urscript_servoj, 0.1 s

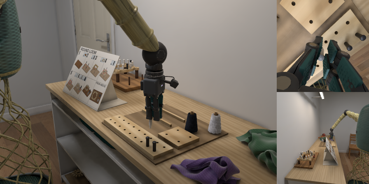R joints 136 53 -3 98 -58 -38 55, 631 -630 122, 1 1 -100, -75 -66 -1, 13. Torso joints 768. Base. Camera 237 -1443 521, 36 88 -33, 92 -38 -1
servoj([2.3786, 0.9259, -0.0599, 1.7124, -1.0132, -0.6697, 0.9651])
rq_move(225)
set_torso([0.768])
set_base([0.000, 0.000, 0.0000])

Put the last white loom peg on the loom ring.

servoj([2.4061, 0.8644, -0.0449, 1.7608, -0.9971, -0.6892, 1.0360])
rq_move(239)
set_torso([0.767])
set_base([0.000, 0.000, -0.0004])
